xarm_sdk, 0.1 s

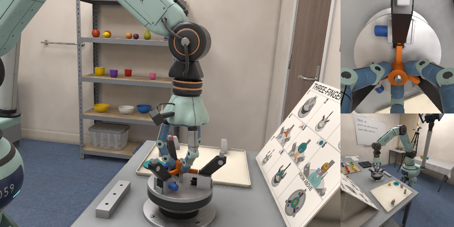R 509 -37 114, -1 -1 -100, -53 85 0, 18, tips 0 -17 146, 16 9 146, -14 8 146. Base. Camera 595 -646 372, -18 95 -24, 98 20 4
arm.set_servo_cartesian([508.7, -37.4, 114.3, -180.0, -0.9, -148.2])
arm.set_gripper_position(107)
arm.move_thumb(0.0, -16.6, 146.1)
arm.move_index(15.6, 8.9, 145.8)
arm.move_middle(-13.9, 8.2, 146.1)
base.move(0.0, 0.0, 0.0)

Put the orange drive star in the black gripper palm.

arm.set_servo_cartesian([508.6, -37.4, 108.1, -180.0, -0.9, -148.2])
arm.set_gripper_position(19)
arm.move_thumb(0.0, -1.2, 138.1)
arm.move_index(-4.5, -3.0, 133.7)
arm.move_middle(5.1, -1.0, 135.0)
